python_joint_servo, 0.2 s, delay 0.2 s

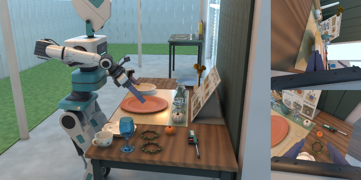R joints 17 109 -25 113 -64 38 -17, 475 -410 216, 57 27 -77, 43 -90 0, 92. L joints -34 13 48 108 -73 82 3, 306 351 50, 70 -66 -26, 19 -18 97, 3. Torso joints 332. Base. Camera 734 -1699 679, -20 93 -31, 98 21 -3
right.servo_j([0.302, 1.910, -0.439, 1.981, -1.121, 0.667, -0.294])
right.gripper.move(0.092)
left.servo_j([-0.594, 0.235, 0.832, 1.877, -1.267, 1.427, 0.054])
left.gripper.move(0.003)
torso.move(0.332)
base.move(0.000, 0.000, 0.000)

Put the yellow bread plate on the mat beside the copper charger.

right.servo_j([0.303, 1.911, -0.441, 1.982, -1.120, 0.666, -0.295])
left.servo_j([-0.570, 0.229, 0.798, 1.799, -1.281, 1.425, -0.016])
left.gripper.move(0.018)
